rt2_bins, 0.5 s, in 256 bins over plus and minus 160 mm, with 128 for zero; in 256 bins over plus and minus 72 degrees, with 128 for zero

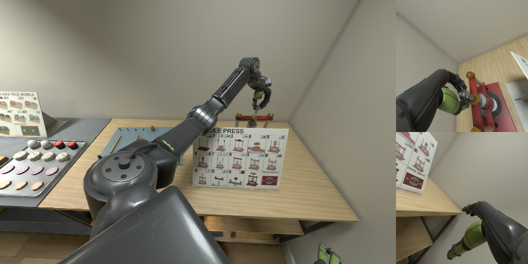R 367 -134 72, 58 0 -81, 81 -2 58, 96, tips 15 -12 123, 21 106 124, 4 106 125, -13 107 122, -28 104 102. L 679 331 286, 0 1 -100, -94 34 0, 23, tips 18 -28 124, 24 -66 125, 6 -67 126, -9 -40 63, -21 -39 56. Base. Head 51 43. Camera 75 65 647, 46 57 -68, 78 -63 0

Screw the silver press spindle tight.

0 128 128 128 128 128 128 0 128 128 128 128 128 128 128 128 128 128 128 128 128 128 128 128 127 128 128 128 200 181 128 131 128 128 126 128 128 125 128 128 128 128 128 128 129 128 128 128 128 128
